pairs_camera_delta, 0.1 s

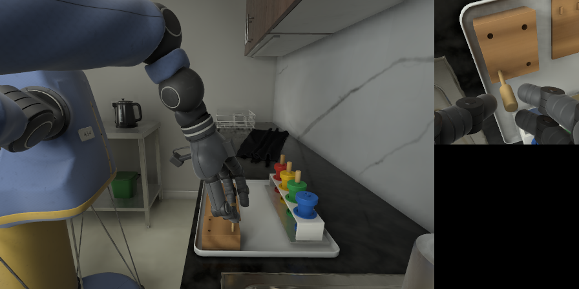R 38 132 478, 37 85 36, 25 -47 85, 20, tips 0 -22 177, 15 21 178, -15 20 178. Base. Camera 1219, 1 -97 -26

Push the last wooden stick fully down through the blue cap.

position x=+1 y=+1 z=+0 grip=-2 thumb thumb_x=+0 thumb_y=+2 thumb_z=+0 index index_x=+0 index_y=-2 index_z=+0 middle middle_x=+0 middle_y=-2 middle_z=+0 | base forward=+0 left=+0 turn_left=+0.0
